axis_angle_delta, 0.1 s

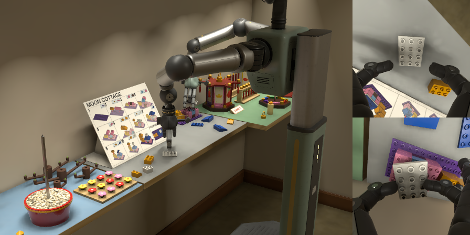R 585 -132 869, -1 1 -100, -37 93 2, 36, tips 0 -29 129, 23 77 145, 0 25 130, -23 78 145. L 375 372 828, -1 -1 -100, -57 82 0, 53, tips 0 36 133, 23 -101 131, 0 -34 134, -23 -98 133. Base. Camera -742 1928 1603, 54 -78 -32, -82 -57 0

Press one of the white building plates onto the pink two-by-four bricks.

right position: 1.0 -1.2 -1.6; rotation: 0.02 -0.02 -1.00 14.1; gripper: 2.1; thumb: 0.0 0.8 -0.3; middle: 0.0 -1.0 -0.4; ring: 0.0 0.0 0.0
left position: 0.0 0.0 0.0; gripper: 5.3; thumb: 0.0 0.0 0.0; index: 0.0 -0.2 -0.2; middle: 0.0 -0.1 0.0; ring: 0.0 -0.5 -0.5
base: 0.0 0.0 0.0
